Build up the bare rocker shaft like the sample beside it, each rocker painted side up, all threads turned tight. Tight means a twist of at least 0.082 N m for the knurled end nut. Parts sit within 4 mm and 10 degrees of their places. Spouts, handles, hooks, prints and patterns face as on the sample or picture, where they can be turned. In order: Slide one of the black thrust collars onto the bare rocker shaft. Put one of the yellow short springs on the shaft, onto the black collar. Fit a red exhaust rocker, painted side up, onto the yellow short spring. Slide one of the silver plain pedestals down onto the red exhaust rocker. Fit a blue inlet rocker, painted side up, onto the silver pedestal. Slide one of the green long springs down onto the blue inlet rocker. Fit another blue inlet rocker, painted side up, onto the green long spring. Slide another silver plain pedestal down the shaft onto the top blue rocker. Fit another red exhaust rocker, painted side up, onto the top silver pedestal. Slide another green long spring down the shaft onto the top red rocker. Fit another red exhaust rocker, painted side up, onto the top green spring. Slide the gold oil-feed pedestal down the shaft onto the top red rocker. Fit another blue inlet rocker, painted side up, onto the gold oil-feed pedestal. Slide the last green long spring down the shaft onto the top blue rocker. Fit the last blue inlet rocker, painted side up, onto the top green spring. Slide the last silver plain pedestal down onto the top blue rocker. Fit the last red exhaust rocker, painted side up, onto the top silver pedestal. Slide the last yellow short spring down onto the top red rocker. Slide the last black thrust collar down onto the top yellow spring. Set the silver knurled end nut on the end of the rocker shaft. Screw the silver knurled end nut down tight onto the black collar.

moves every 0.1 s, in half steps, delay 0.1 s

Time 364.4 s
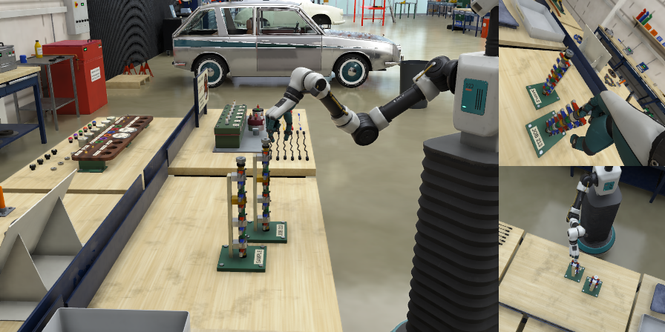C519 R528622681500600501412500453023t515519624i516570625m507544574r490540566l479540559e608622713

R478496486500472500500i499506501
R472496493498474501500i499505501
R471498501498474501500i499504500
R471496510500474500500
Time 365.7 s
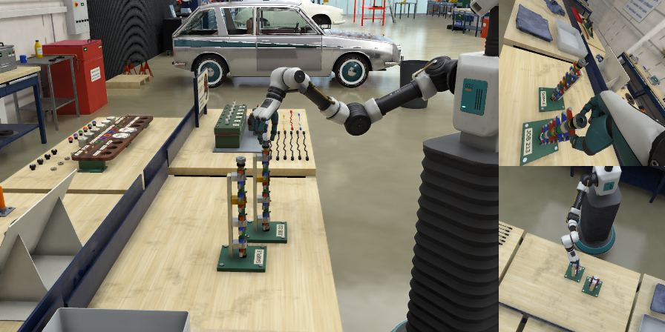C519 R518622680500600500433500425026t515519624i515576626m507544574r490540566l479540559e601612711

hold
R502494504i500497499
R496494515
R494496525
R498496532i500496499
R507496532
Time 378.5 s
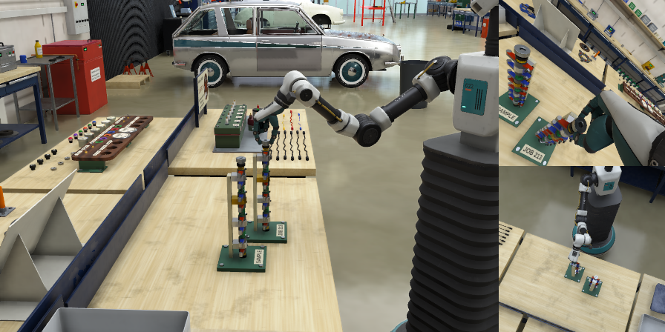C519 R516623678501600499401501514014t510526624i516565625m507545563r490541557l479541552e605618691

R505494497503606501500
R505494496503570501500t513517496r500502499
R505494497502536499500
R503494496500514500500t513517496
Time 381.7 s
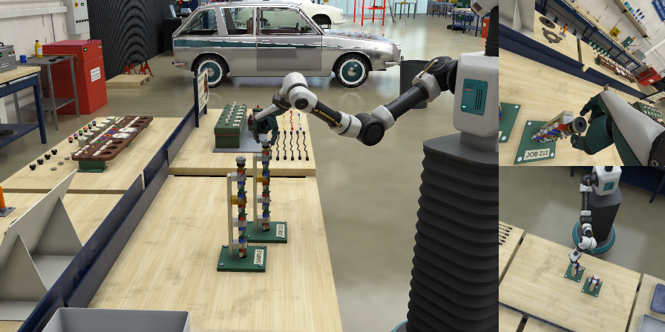C519 R517623678501600501410500543025t514519625i515575625m506543574r490541566l479539560e605615685

R504494498498442501500
R504496498498466501500
hold
R504496498
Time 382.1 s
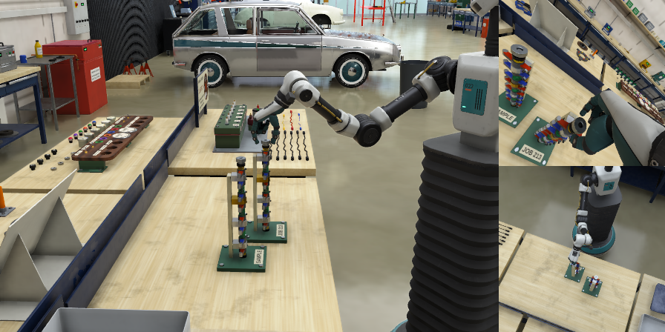C519 R516623678500600500400500506025t514519625i515575625m506543574r490540566l479539560e605618693

hold
Rt501506500i500496500
hold
Ri500496500
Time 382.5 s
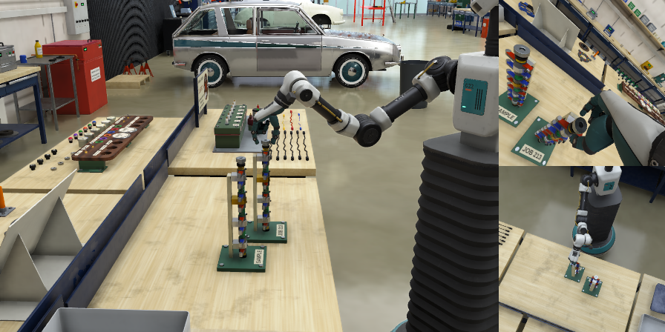C519 R516623678500600500400500505023t515520625i515574625m506543574r490540566l479539560e605618693

Rt500500499i500496500
Ri500496500
Ri500496500
Rt500499500i500496500
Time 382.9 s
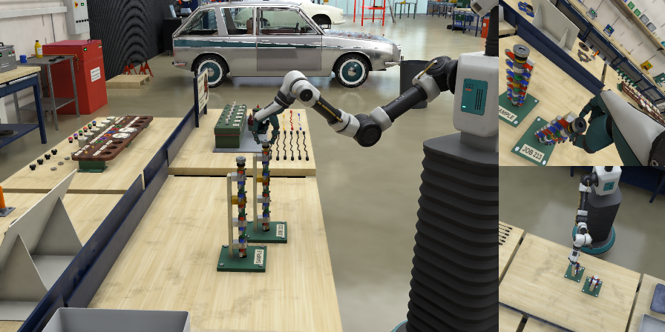C519 R517623678500600500400500505018t515523624i515569625m506543574r490540566l479539560e605618693

Ri500496500
Ri500495500
Rt500505500i500495499m500500499r500500499l500500499
Rt501510498i501491497m500500497r500500497l500500497
Rt501508499i501493498l501500497
Rt500509499i501491498m500500497r500500497
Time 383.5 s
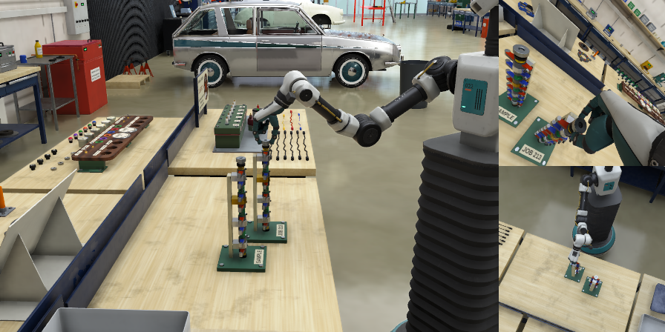C519 R516623678500600500400500505016t515524624i515565625m506544573r490540564l478539558e605618693

R504496500m500500497r500500497l501501497
Ri501490498m500500497
Ri501490497m500500497r500500497
Rt501509498m500500497r500500497l500500498
Ri502489497m500500497l500500498
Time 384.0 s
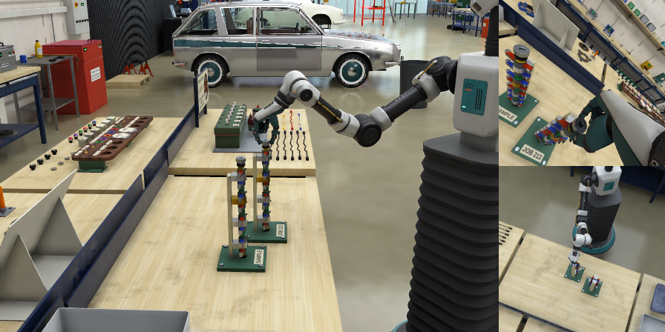C519 R516623678500600500400500505015t515524625i515565626m507544568r490540560l479540554e605618693

R504496500500508500500t501511497i502487496m500500497r500501497l500500498
R503496501500542500500m500500497l500501498
R504498500500582500500t500512497
R504496500502606499500t501513497i502485496m500501498r499501499
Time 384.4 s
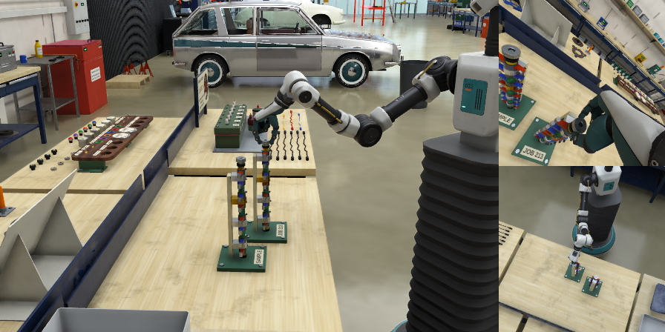C519 R516623678501600500402501521015t514524624i516565625m507544564r490541557l479540552e605618691

R505496497503608501500t504515496i502485495l500501499
R505496497503582501500t507516496i502483495r499502499
R506496499501550502500i501484495
R507496501500522500500t512516497
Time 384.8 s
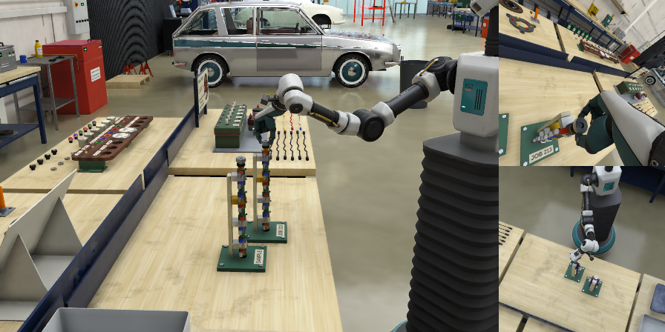C519 R516623678500600500432500574013t508526623i517564625m507545563r490542556l478542551e604610679

R507496501t514516497
hold
hold
hold
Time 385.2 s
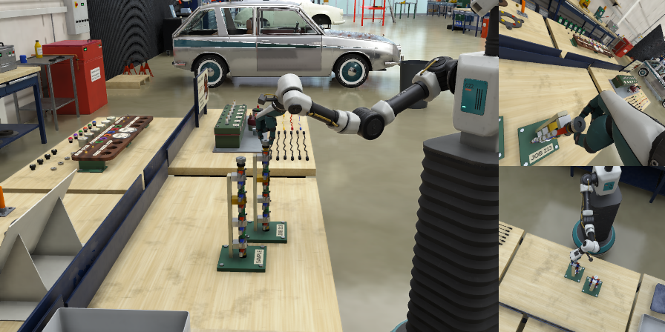C519 R517623679500600500437500578013t511526624i515564625m507545563r490543556l478542551e603608678

hold
R499496494500514500500
R502496495500524500500t511516496
R501496493498522501500
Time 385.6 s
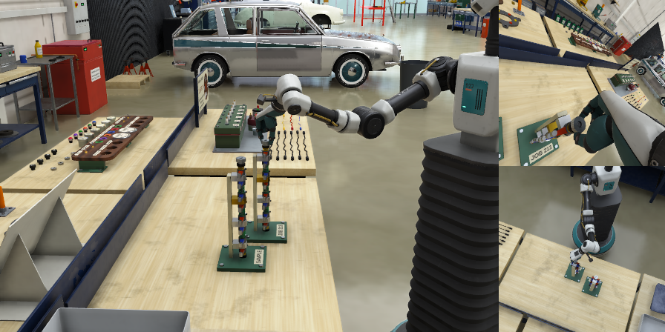C519 R517623679501600501441500581013t510526624i515564625m507545563r490543556l478542551e603607677

hold
Rt514516496
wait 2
Rt508508499i501492498
Rt499500500i500499500
Rt500498500i500502500
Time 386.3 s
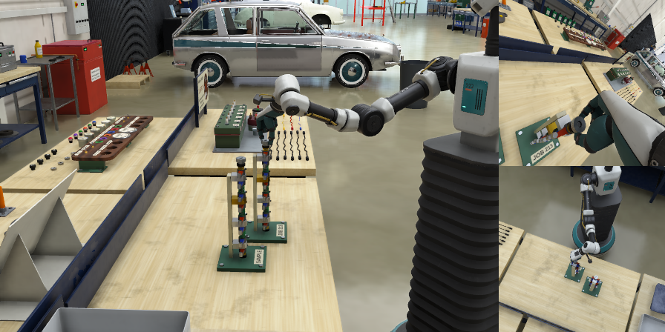C519 R517623679501600500447500585013t510526624i515564625m507545563r490543556l478542551e602605676

Rt500496500i500504500
R504496498t502490500i500510500m500500502r500499502l500499501
Rt504479500i501524499m500500506r501497503l501497503
Rt504471500i500533499r500498506l501498505
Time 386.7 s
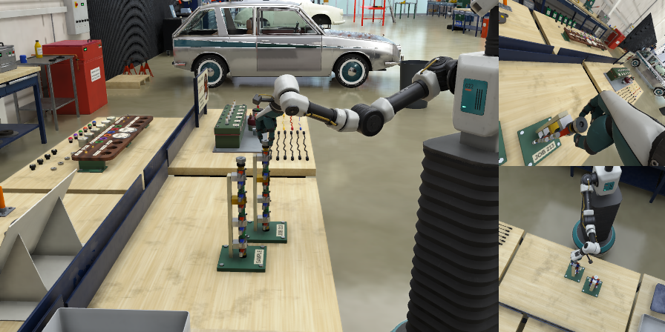C519 R517623678501600500447500585021t510522624i515570626m507545563r490543556l478542551e602604676

Rt503478500i500524499m500500506r500499504
Rt502488500i500510499m500499505r500500503l500500502
Rm500499505r500500502l500501503
Rt501499500r500500502
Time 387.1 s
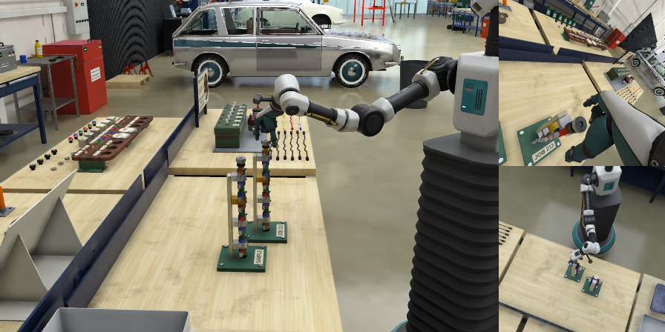C519 R517623678501600500447500585064t514494624i515601625m507544571r490540562l479539556e602605676

Rr500500502
R502490499r500500502l500500502
R502482499r500500502
R503470501r500500502
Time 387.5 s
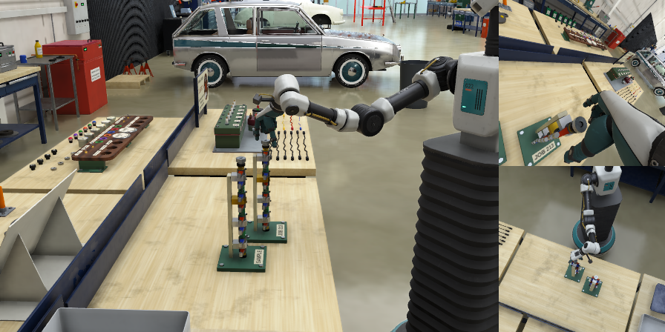C519 R517623678501600500447500585064t515493624i515600625m507543574r490540564l478540558e602604676

R504458503l501499501
R503454510497498504500
R501462524495494507500
R496478546492488511500
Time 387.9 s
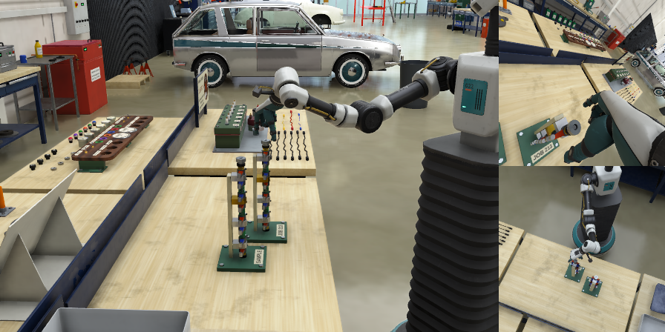C519 R516616679500600499446500584064t515493624i515600625m507543574r490540566l479539560e601601676

R490490567491482513500
R486498580489478514500
R486502585489476514500
R488502581489478514500
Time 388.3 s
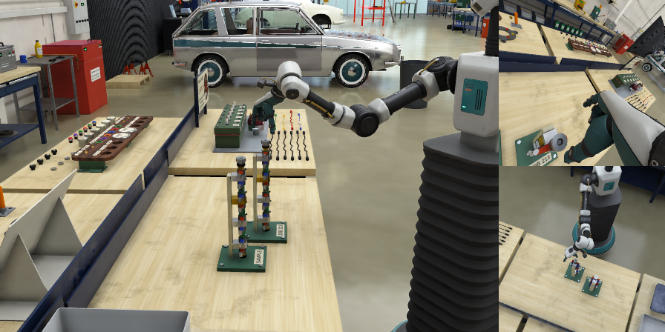C519 R514614690493599493438501578064t515493624i515600625m507543574r490540566l479539560e601608687

R490502571490480512500
R492502557491484509500
R493500546493488508500
R496500533496492506500
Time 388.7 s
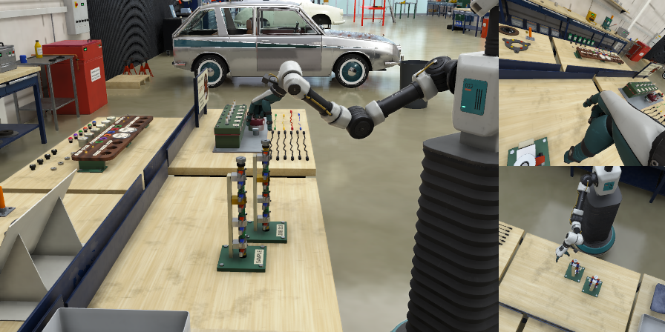C519 R511615704487598485427501569064t515493624i515600625m507543574r490540566l479539560e601614705

R498498523497494504500
R501498511
R502496504498498501500
hold
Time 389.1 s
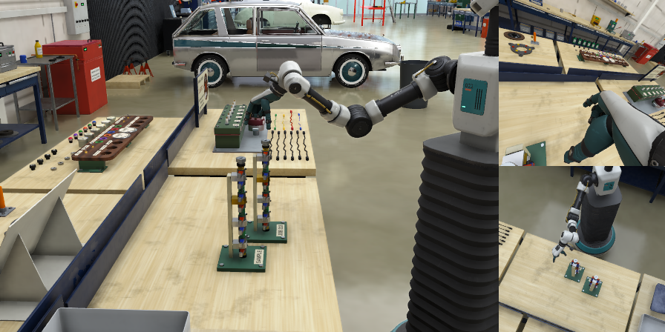C519 R510616709485597482424500565064t515493624i515600625m507543574r490540566l479539560e602614712

hold
R504496500
hold
hold
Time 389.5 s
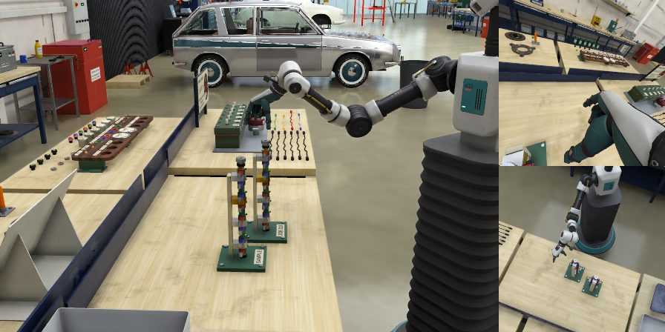C519 R510616709485597481424501565064t515493624i515600625m507543574r490540566l479539560e602614713

hold
hold
hold
hold
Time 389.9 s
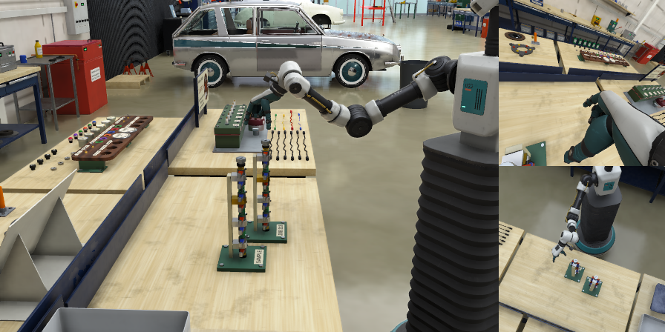C519 R510616709485597481424501565064t515493624i515600625m507543574r490540566l479539560e602614713

done
